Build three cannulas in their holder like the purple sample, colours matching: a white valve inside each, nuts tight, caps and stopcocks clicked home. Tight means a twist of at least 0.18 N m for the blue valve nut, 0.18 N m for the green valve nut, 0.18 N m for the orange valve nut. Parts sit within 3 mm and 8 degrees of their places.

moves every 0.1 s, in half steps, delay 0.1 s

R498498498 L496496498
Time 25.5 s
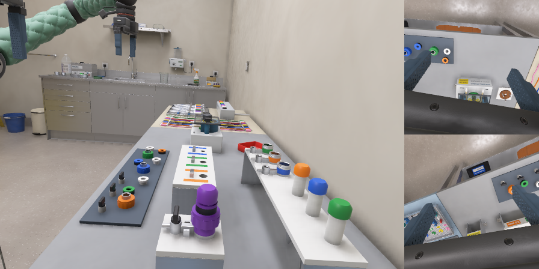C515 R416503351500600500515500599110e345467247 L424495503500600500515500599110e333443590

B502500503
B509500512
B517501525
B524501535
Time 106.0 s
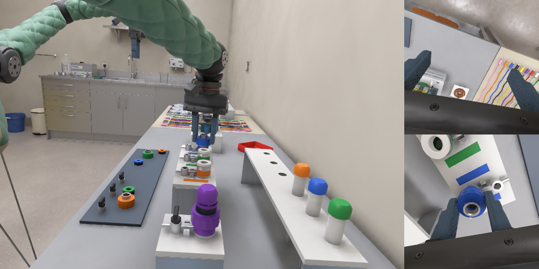C515 R503550411500600500403500524037e439465305 L423496543500600500487500599110e311443601

R498498498500500500510
hold
hold
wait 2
R498496498502472500500
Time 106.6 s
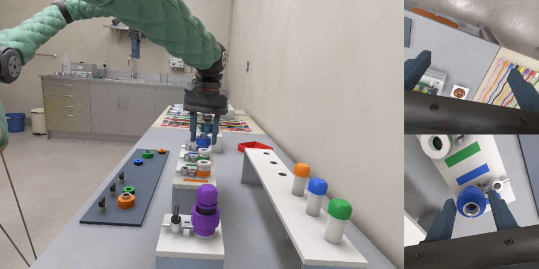C515 R503550411500600499403500524047e439465305 L423496543500600500487500599110e310443601

R498498498502430500500
R500500496500402500500
R500500498500392500500e512528505
R498498498500390500500
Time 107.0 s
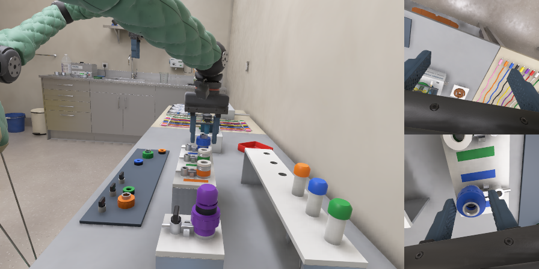C515 R503550411500600500404500473047e440469304 L423496543500600500487500599110e310443601

R498496498502392500500
R498498496500392500500
R498498496500392500500e510526505
R498496498500392500500
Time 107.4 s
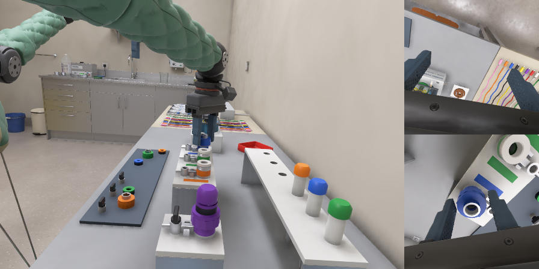C515 R503550410500600499451499413047e441474302 L423496543500600500487500599110e310443601

R498498498502390500500e508520505
R498498498500390500500
R500496498500392500500
R498496498500390500500
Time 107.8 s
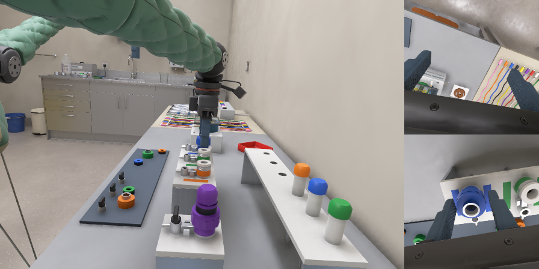C515 R503550411500600499526499404047e441478302 L423496543500600500487500599110e310443601

R498498498502390500500e508522505
R498498498502392500500
R498498496500390500500
R498498496500390500500e509520507
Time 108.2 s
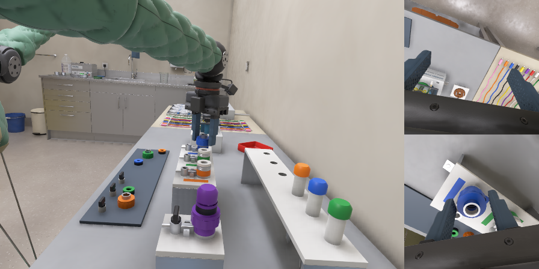C515 R503550411500600500587500451047e442481300 L423496543500600500487500599110e310443601

R500496498500392500500
R500496498500392500500
R498498498500392500500e509522507
R498498498502392500500
